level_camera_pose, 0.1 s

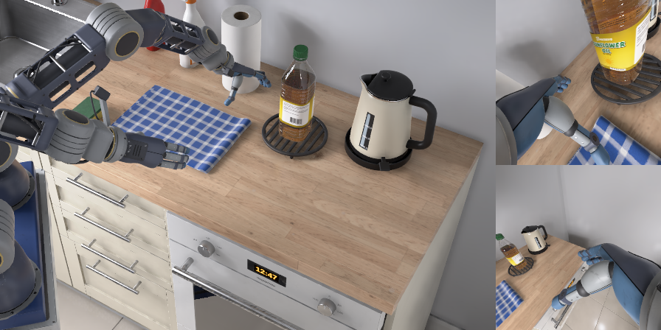R -156 982 1050, 20 66 72, 94 8 -33, 81, tips 13 -10 103, 18 89 104, 3 90 105, -11 90 102. L 15 1297 1579, 17 94 -29, -77 -5 -63, 81, tips 12 31 89, 18 -110 89, 3 -111 91, -11 -111 88. Camera 2290, 1 70 71, 100 -1 0
R461746513520566572594508467081t500500500i500500500m500500500r500500500 L504824645517594471423495437081t500500500i500500500m500500500r500500500

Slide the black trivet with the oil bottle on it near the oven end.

L514831647516596477421499439081m500500499
